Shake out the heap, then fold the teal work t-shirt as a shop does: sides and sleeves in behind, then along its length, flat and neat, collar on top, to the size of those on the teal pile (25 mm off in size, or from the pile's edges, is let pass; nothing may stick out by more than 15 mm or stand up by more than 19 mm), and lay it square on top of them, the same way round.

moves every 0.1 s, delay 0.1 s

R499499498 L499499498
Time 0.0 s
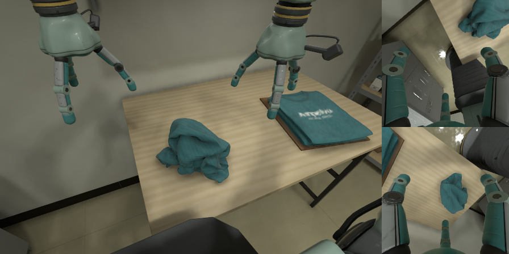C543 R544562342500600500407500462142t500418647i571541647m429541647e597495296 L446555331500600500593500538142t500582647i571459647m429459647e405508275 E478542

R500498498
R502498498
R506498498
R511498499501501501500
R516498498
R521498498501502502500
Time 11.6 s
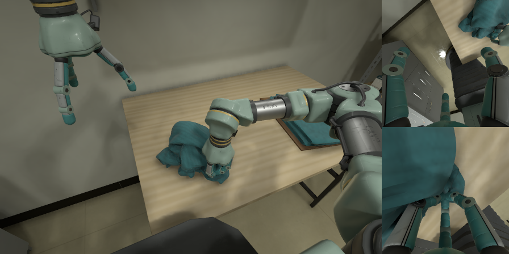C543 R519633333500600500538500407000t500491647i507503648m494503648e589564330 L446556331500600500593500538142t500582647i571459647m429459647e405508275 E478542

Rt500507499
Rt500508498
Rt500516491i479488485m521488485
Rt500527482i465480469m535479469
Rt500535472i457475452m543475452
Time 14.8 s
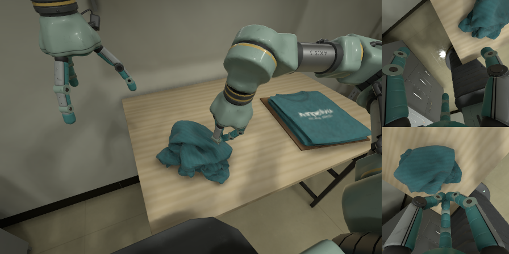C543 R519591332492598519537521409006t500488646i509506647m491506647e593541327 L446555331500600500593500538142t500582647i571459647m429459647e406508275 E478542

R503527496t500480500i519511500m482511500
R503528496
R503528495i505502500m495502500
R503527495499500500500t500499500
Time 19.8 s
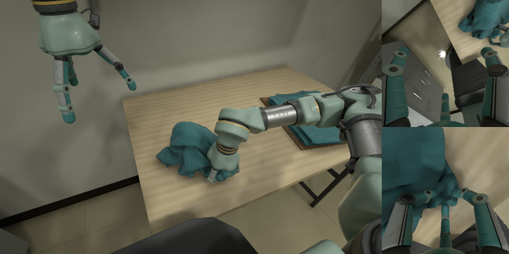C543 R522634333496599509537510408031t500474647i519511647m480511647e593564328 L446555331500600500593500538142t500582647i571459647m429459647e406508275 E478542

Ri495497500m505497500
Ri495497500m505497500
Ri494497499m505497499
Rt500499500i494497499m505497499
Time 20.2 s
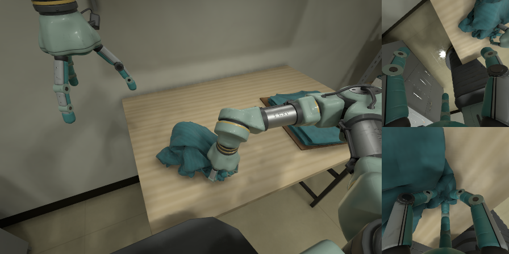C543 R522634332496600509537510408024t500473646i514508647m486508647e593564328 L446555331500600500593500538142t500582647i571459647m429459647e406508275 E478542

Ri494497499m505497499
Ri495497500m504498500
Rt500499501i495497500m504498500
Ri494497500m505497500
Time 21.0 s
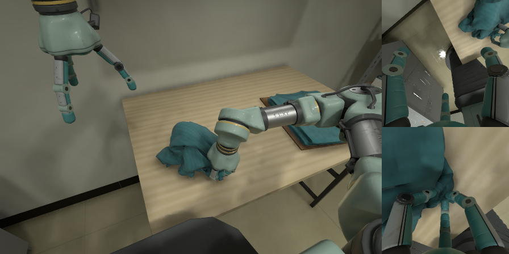C543 R522634332496600509537510408015t500471647i509503649m491504649e593564328 L446555331500600500593500538142t500582647i571459647m429459647e406508275 E478542

Rt500526488i466483471m532483472
Rt500533481i457479456m540479457
Rt500525485i457482458m540482460
hold
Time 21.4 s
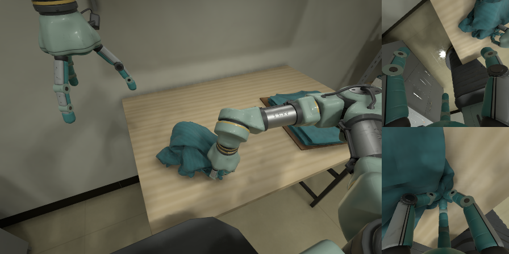C543 R522635332496600508537509408006t500482643i508497647m493498646e593564328 L446555331500600500593500538142t500582647i571459647m429459647e406508275 E478542

Ri458483459
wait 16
R499495499
R500490499
R500484499
R500481498
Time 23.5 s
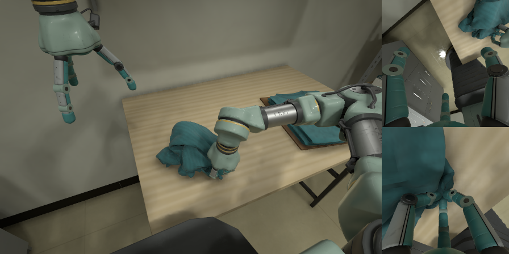C543 R522633332496600508537509408006t500483643i508497647m493498646e593563328 L446555331500600500593500538142t500582647i571459647m429459647e406508275 E478542

R499480498
R499478498
R498472499501500500500
R497465500503500501500
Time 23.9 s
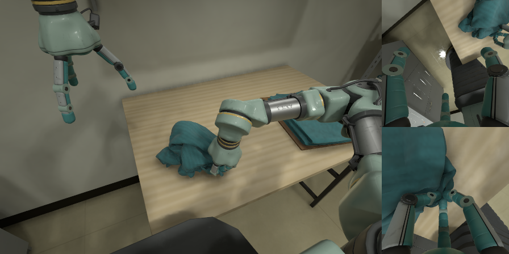C543 R522628332496600508537509408006t500483643i508497647m493498646e594561328 L446555331500600500593500538142t500582647i571459647m429459647e406508275 E478542

R497459500504500501500
R496457500505500502500
R496455500505500502500
R496458499505500502500
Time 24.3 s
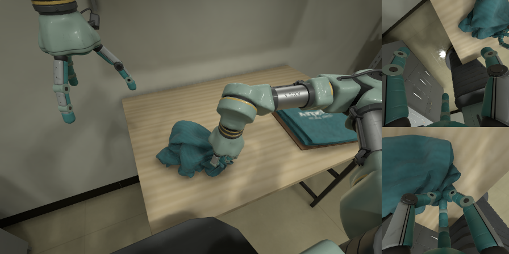C543 R521616332495599512537513408006t500483643i508497647m493498646e594555328 L446555331500600500593500538142t500582647i571459647m429459647e406508275 E478542

R497468499
hold
R499491499
hold
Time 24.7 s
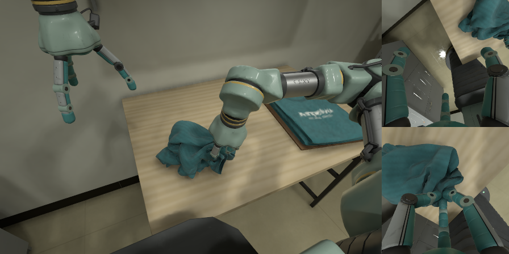C543 R520607333493599516537517409006t500483643i508497647m493498646e594550327 L446555331500600500593500538142t500582647i571459647m429459647e406508275 E478542

hold
hold
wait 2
R497487502502500501500
R495476505504500501500
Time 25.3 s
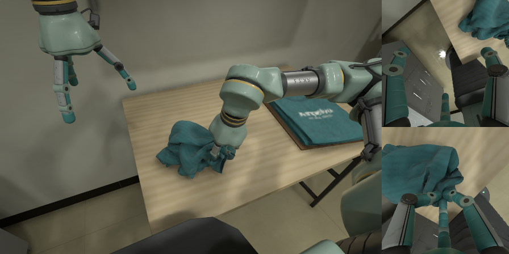C543 R520606333493599516537517409006t500483643i508497647m493498646e594550327 L446555331500600500593500538142t500582647i571459647m429459647e406508275 E478542

R493464508506500502500
R492459509507500503500
R492456510508500503500
R492454511508500503500
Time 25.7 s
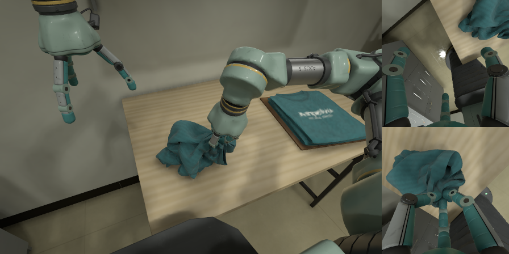C543 R518595336491597522536524410006t500483643i508497647m493498646e593544327 L446555331500600500593500538142t500582647i571459647m429459647e406508275 E478542

R492452511509500503500
R491450512509500503500
R491449512509500504500
R490447512509500504500
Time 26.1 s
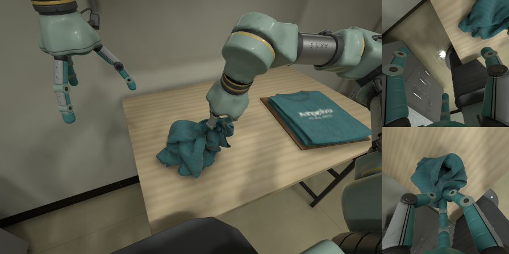C543 R516583340488595530536532412006t500483643i508497647m493498646e592538327 L446555331500600500593500538142t500582647i571459647m429459647e406508275 E478542

R490446512509500504500
R490445513510500504500e493471495
R490443513510500504500
R490442514510500504500
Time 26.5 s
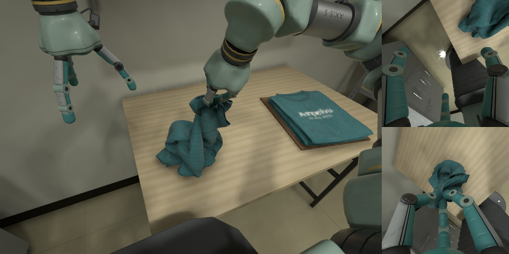C543 R513567344484591539534542416006t500483643i508497647m493498646e590531325 L446555331500600500593500538142t500582647i571459647m429459647e406508275 E478542

R490441514510500504500
R490440514510500504500
R490439514511500504500
R490439514512500504500
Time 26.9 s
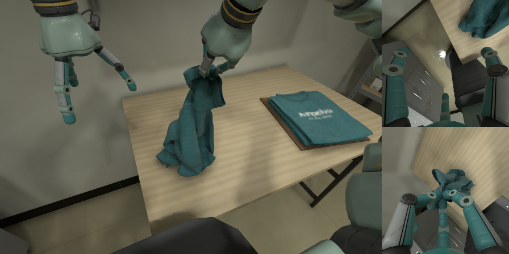C543 R510547350480585549532553421006t500483643i508497647m493498646e588520323 L446555331500600500593500538142t500582647i571459647m429459647e406508275 E478542

R489438515513500505500
R489438515514500506500
R488438516514500506500
R489438517514500506500
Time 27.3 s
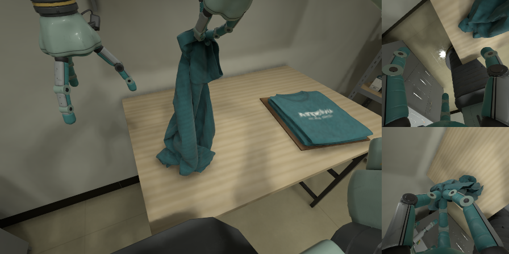C543 R506528356475576560529565429006t500483643i508497647m493498646e585512320 L446555331500600500593500538142t500582647i571459647m429459647e406508275 E478542

R488438517514501506500
R488437517515500506500
R488438516515500506500
R489437516515500506500
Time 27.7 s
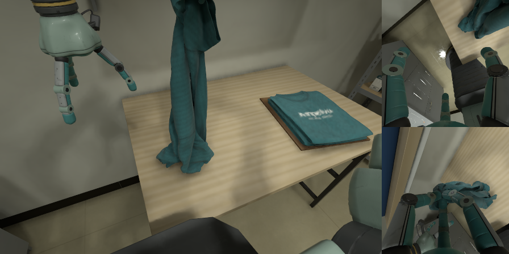C543 R503509362471565570525576439006t500483643i508497647m493498646e580506318 L446555331500600500593500538142t500582647i571459647m429459647e406508275 E478542

R490438515514500506500
R491438514514501506500
R492440512514500505500
R493440510514500505500
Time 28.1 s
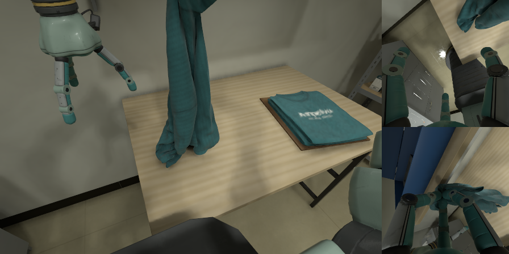C543 R500493367468555577520584449006t500483643i508497647m493498646e577501316 L446555331500600500593500538142t500582647i571459647m429459647e406508275 E478542

R494441509514500505500
R495441507513500505500
R496443506512500505500
R496444506510500504500
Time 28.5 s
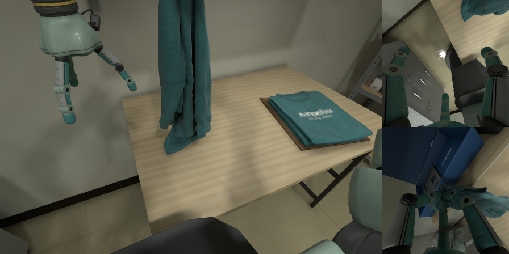C543 R498473371465541585515591462006t500483643i508497647m493498646e571495313 L446555331500600500593500538142t500582647i571459647m429459647e406508275 E478542

R497445505510500504500
R496446505510500504500
R497448504509501504500
R497449503509501504500
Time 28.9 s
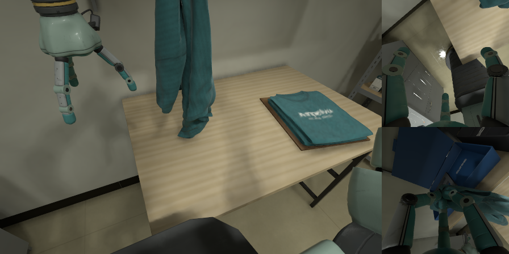C543 R497457373464531588512595471006t500483643i508497647m493498646e565490310 L446555331500600500593500538142t500582647i571459647m429459647e406508275 E478542

R498451502509500504500
R498453501509500503500
R499454501508500503500
R499458500507500503500
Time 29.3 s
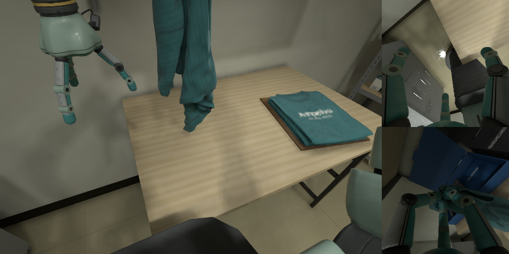C543 R497442374463522590509597479006t500483643i508497647m493498646e558485306 L446555331500600500593500538142t500582647i571459647m429459647e406508275 E478542

R499469499506500502500
hold
hold
hold
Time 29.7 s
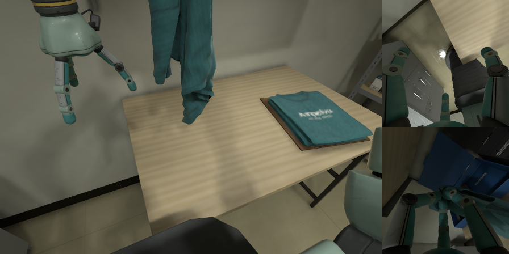C543 R497435375463518591507598484006t500483643i508497647m493498646e553483303 L446555331500600500593500538142t500582647i571459647m429459647e406508275 E478542

hold
hold
hold
hold
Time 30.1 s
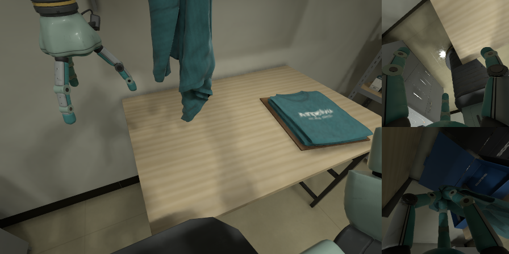C543 R497435375463517591507598484006t500483643i508497647m493498646e553483303 L446555331500600500593500538142t500582647i571459647m429459647e406508275 E478542

hold
hold
E500493
E501470
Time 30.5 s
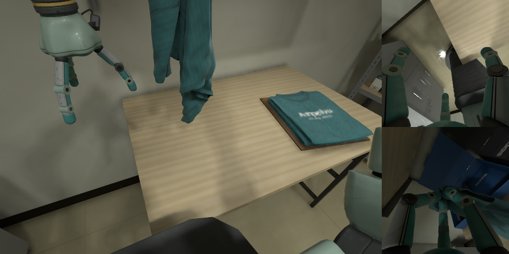C543 R497435375463517591507598484006t500483643i508497647m493498646e553483303 L446556331500600500593500538142t500582647i571459647m429459647e406508275 E478542

E503438
E504408
E505395
E505404
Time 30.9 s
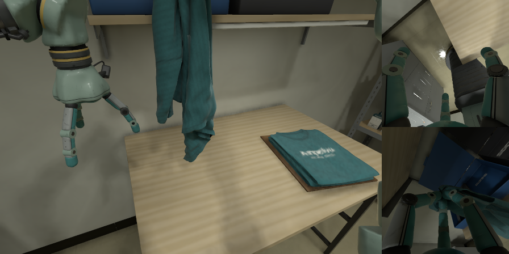C526 R499442373464517592507598484006t500483643i508497647m493498646e554490301 L448563330500600500593500537142t500582647i571459647m429459647e406516274 E478525

E503434
hold
hold
hold
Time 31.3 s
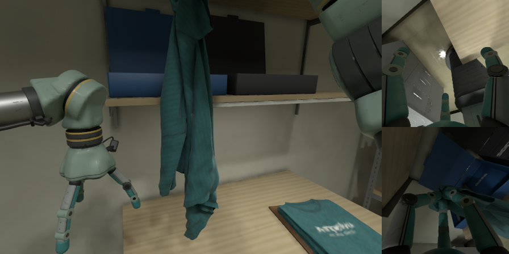C513 R500448374465517592507598484006t500483643i508497647m493498646e555496301 L449569331500600500593500536142t500582647i571459647m429459647e407522276 E479512

hold
hold
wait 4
R500498496 L501501498499497497500t500497500i497502500m503502500
R501498494 L503503499498494494500t500488500i490506500m510506500
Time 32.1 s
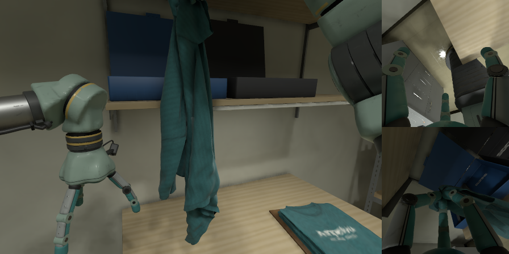C513 R500448374465517592507598484006t500483643i508497647m493498646e555496301 L449569331500600500593500536142t500582647i571459647m429459647e407522276 E479512

R502498492 L504505499496491491500t500488500i490506500m510506500
R502498491 L505506500496490490500t500490500i491505500m509505500
R502499490 L505506499495490489500t500494500i490505500m510505500
R503498489 L505507499495489489500t500495500i490506500m510505500
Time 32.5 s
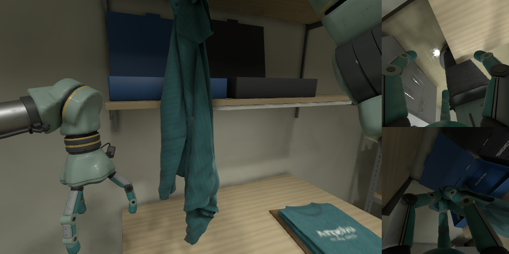C513 R501448372465517592507598484006t500483643i508497647m493498646e557496301 L451571332510599496589493545117t500567647i557467647m443467647e405526277 E479512

R504498489 L505507499495488488500t500495500i491506500m509506500
R504498488 L506507499495488488500t500494500i491506500m509506500
R504498488 L506508499495487488500t500493500i490506500m510506500
R503499488 L507508499495487487500t500492500i490505500m510505500
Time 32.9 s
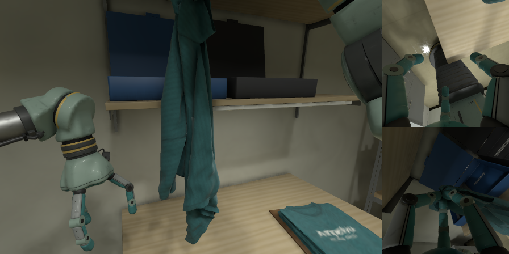C513 R502448369465517592507598484006t500483643i508497647m493498646e558496300 L453573332521597493582486555097t500561647i547473647m453473647e402530278 E479512

R503499488 L507509500494487487500t500491500i496502500m504502500
R503499488 L507509499494486486500t500491500i496502500m504502500
R504498488 L507509500494486486500t500492500i496502500m504502500
R505498488 L507510499494486485500t500500499i499500500m501500500
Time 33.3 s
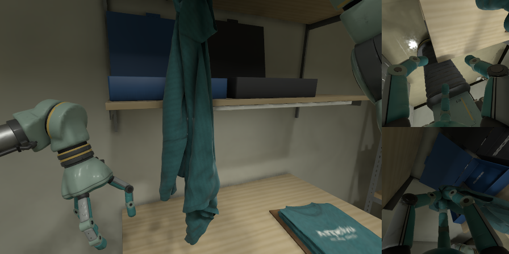C513 R503448366465517592507598484006t500483643i508497647m493498646e561496299 L455576332537592491570478568077t500549647i539477647m461477647e397539279 E479512

R504498487 L507510499494486485500t500492498i487507497m513507497
R504498487 L508510499493485485500t500497500i499501500m501501500
R503498487 L508510499493485485500t500495500i501500500m499500500
R503499488 L508510499493485485500t500499501
